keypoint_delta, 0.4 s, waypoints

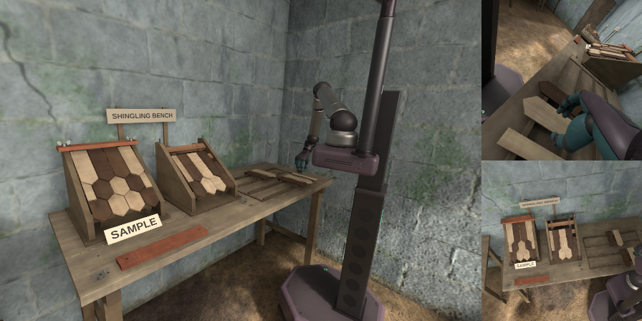R 427 429 1479, -2 100 0, -71 -1 -70, 36, tips 15 21 125, 24 72 126, 6 72 126, -10 40 66, -21 39 60. Base. Camera 1264, 1 25 97, 100 -4 0

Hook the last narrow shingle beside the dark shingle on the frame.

R546531529500499495507499501t500500500m500500500r500500500l501500500
